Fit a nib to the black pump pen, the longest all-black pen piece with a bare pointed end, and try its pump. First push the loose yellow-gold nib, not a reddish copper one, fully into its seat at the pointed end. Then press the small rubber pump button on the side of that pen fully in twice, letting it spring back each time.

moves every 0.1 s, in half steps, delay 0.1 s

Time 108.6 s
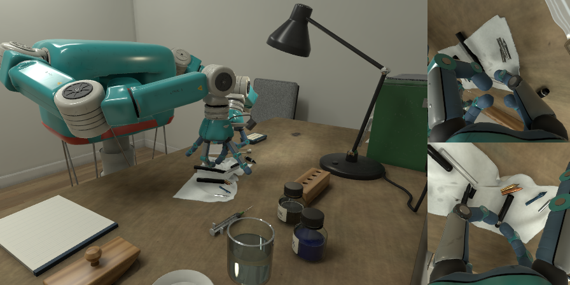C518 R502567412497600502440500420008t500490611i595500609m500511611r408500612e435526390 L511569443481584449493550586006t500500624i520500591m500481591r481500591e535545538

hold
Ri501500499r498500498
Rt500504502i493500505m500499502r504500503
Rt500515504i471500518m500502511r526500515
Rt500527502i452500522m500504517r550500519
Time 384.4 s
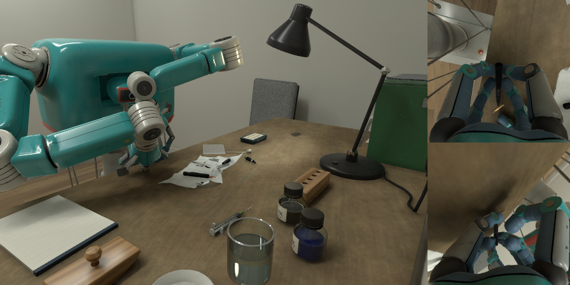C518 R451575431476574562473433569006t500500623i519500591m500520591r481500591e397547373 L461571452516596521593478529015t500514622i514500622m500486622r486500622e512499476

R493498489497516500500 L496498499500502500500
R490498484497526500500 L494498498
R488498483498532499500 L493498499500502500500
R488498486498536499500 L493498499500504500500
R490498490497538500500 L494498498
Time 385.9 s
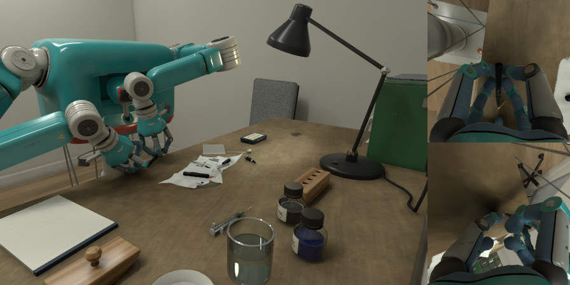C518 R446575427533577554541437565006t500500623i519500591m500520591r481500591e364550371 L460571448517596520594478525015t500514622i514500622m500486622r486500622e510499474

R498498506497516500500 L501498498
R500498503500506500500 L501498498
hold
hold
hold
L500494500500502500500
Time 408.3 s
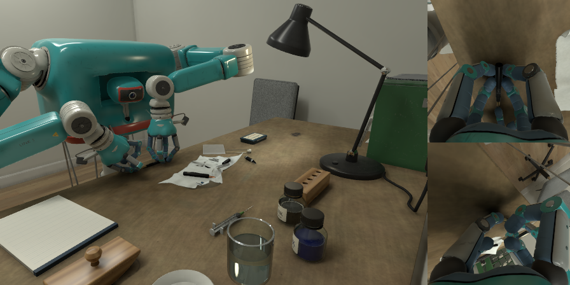C518 R445576428538578550547437562006t500500623i519500591m500520591r481500591e361550372 L464575444501600494600499496015t500514622i514500622m500486622r486500622e522504485

Li494499497m502507497r506499497
Li494499498m502507497r506499498
Li494499498m502507497r506499498
Li494499497m502507496r506499497
Li494499497m502507497r506499497
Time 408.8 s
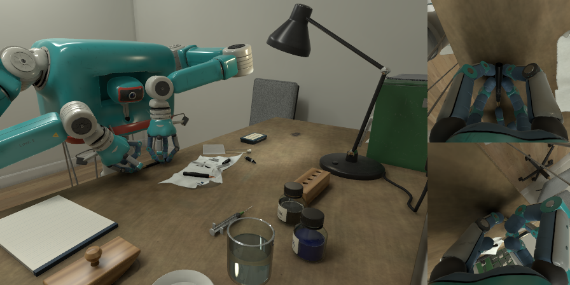C518 R445576428538578550548437562006t500500623i519500591m500520591r481500591e360551372 L464575444501600495600499496015t500514622i514500622m500486622r486500622e522504484

Lt500490495i488499493m502513493r513499493
Lt500484490i479499487m502522486r522499486
Lt500482489i477499485m502524484r523499484
Li478499485m502523484r522499485
Li478499486m502522485r521499487
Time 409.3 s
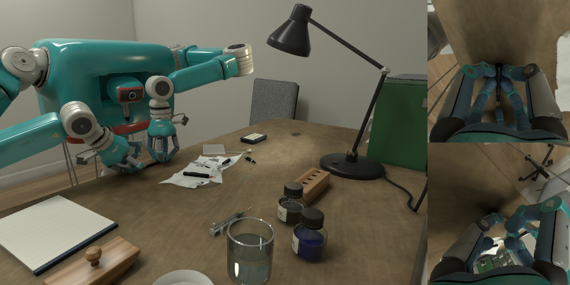C518 R445576428538578550547437562006t500500623i519500591m500520591r481500591e360551372 L464575444501600495600499496012t500513622i512500621m500488621r488500620e522504484

Li478499486m502522485r521499487
Li478499486m502522485r521499487
Li478499486m502522485r521499487
Li478499486m502522485r521499487
L498498499i478499486m502522485r521499487
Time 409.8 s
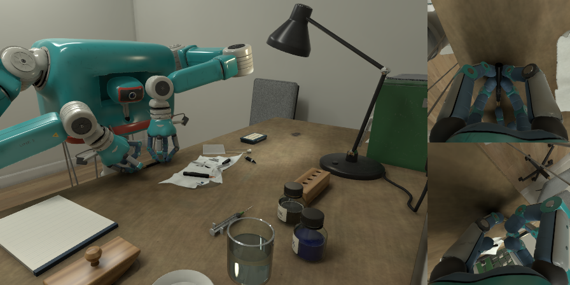C518 R445576428538578550547437562006t500500623i519500591m500520591r481500591e360551372 L464575444501600495600499496012t500513622i512500621m500488621r488500620e522504484

L497498498i478499486m502522485r521499487
L494498498i478499486m502522485r520499487
L492498497i478499486m502522485r520499487
L494498495i478499486m502522485r520499487
L494498495i478499486m502522485r520499487
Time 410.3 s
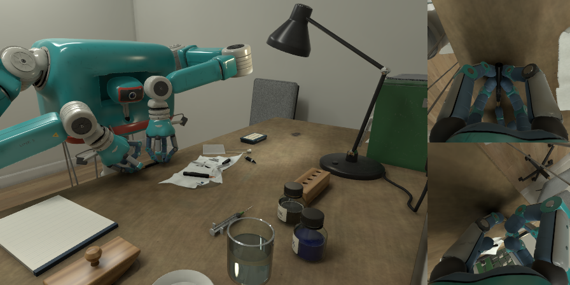C518 R445576428538578550548437562006t500500623i519500591m500520591r481500591e360551372 L463575443501600495600499496012t500513622i512500621m500488621r488500620e521504484

L494498495i478499486m502522485
Rt500499500 L492498494i478499486m502522485r520499488
L491498495i478499486m502522485r520499488
Li478499486m502522485r520499488
Lt501483489i478499486m502522485r520499488
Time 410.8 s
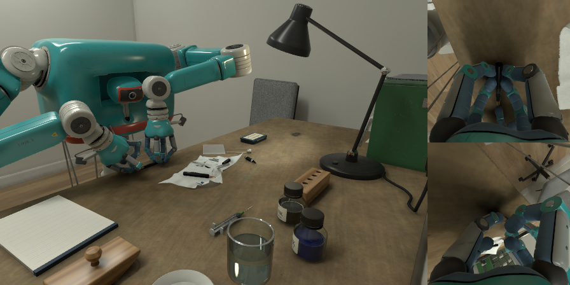C518 R445576428538578550548437562006t500500623i519500591m500520591r481500591e360550372 L462575442502600495600498496012t500513622i512500621m500488621r488500620e520504483

Li478499486m502522485r520499488
Lm502522485r520499488
L494498495m502522485
L491498493m502522485
L488498493m503522485
Rt500499501 L489500491t501483489m503522485r519499489
L491500493t501483489m503522485
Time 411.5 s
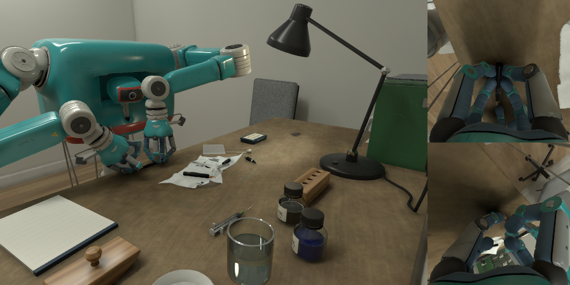C518 R445576428538578549548437562006t500500623i519500591m500520591r481500591e360550372 L461575442501600495600498496012t500513622i512500621m500488621r489500620e519505482

Lm503522485
Rt500499501 Lm503522485
Lm503522485
Lm503522485
Lt501482488m503522485
R499498502 Lt501482488m503522485
Rt500498501 Lt501482488m503522485
R502496501 Lt501482488m503522485
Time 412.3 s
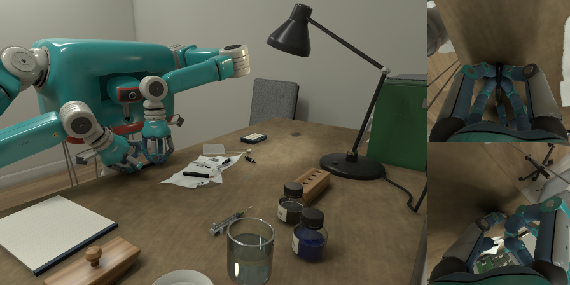C518 R445575428538578550548437562006t500500623i519500591m500520591r481500591e360550372 L460575441501600495600499496012t500513622i512500621m500488621r488500621e519505481

Lt501482488m503522485
Lt501482488m503522485
Lt501482488i479500486m503522485
Lt501482488m503522485
Lt501482488m503522485
Lt501482488m503522485
R499498502 Lt501482488m503522485
R500496500 Lt501482488m503522485
R500494500t500500501 Lt501482488m503522485
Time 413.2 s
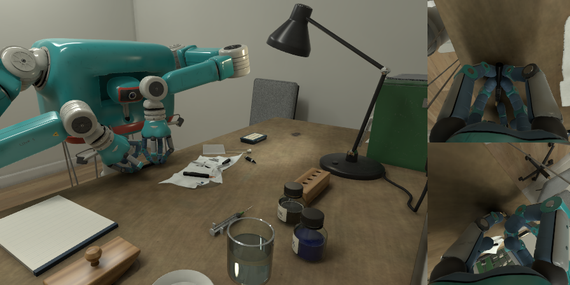C518 R445575428538578550547437562007t500499624i519500591m500520591r481500591e361550371 L460575441501600495600499496012t500513622i512500621m500488621r488500621e519505481

R500494500t500501500 Lt501482488m503522485
Lt501482488m503522485r519500489
R500496500t500500499 Lt501482488m503522485
Lt501482488m503522485
Rt500501499 Lt501482488m503522485
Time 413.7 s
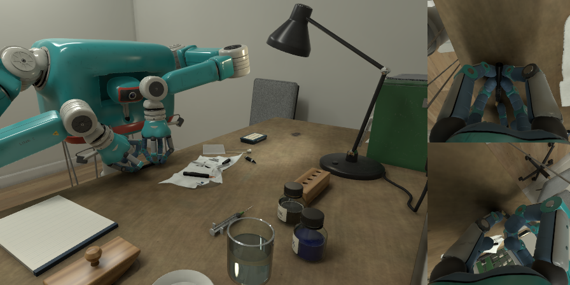C518 R446575428538578550548437562007t500499624i519500591m500520591r481500591e361550371 L460575441501600495600499496012t500513622i512500621m500488621r488500621e519505481

Lt501482488m503522485
Lt501482488m503522485
Lt501482488m503522485
R500500500 Lt501482488m503522485
Lt501482488m503522485
